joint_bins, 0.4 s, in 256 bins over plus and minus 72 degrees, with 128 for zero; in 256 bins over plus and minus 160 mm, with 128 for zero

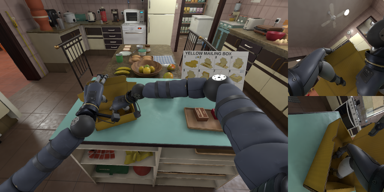R joints 87 31 -105 85 85 -30 -30, 625 -52 18, 38 -6 -92, 19 98 1, 38, tips 15 17 124, 24 62 122, 6 77 125, -10 40 66, -21 39 60. L joints 43 24 -54 113 -23 -51 63, 617 3 197, 80 -26 -53, -51 16 -85, 96, tips 15 8 124, 26 -113 121, 6 -103 125, -10 -40 66, -22 -39 59. Torso joints 653. Base. Head -19 40. Camera 125 -27 535, 73 -25 -64, -32 -95 0

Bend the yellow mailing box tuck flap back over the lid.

128 128 128 129 127 128 129 118 128 128 128 129 138 130 128 128 128 128 128 128 128 128 128 107 119 137 109 61 156 171 216 128 128 128 127 135 129 128 128 128 128 128 128 128 128 128 128 128 128 128 128 128
